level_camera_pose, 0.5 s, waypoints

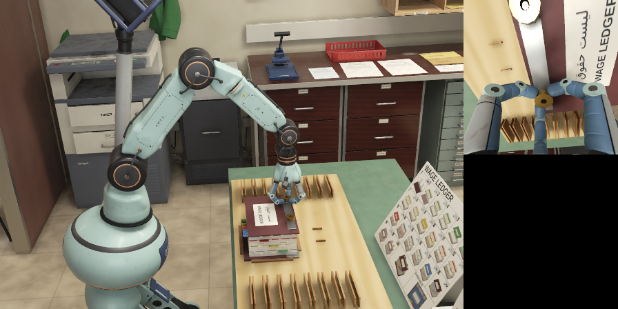R 133 941 1564, 1 100 0, -78 0 62, 20, tips 0 -13 131, 18 10 131, -18 10 131. Base. Camera 1058, -2 44 90, 100 5 0
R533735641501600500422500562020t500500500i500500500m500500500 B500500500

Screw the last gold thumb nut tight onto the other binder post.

R533735641501600500421500561038t500487501i508505501m493505501
